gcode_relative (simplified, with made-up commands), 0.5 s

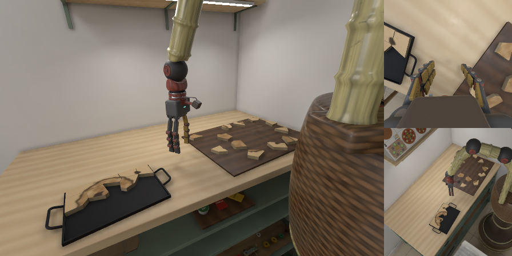R 416 432 71, -1 1 -100, 86 -52 -1, 74. Base. Camera -232 392 385, 93 -1 -36, -3 -100 -5

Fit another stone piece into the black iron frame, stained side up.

G91 G1 X95.3 Y-107.8 Z-0.2 A0.0 B0.0 C-9.7 S74.5
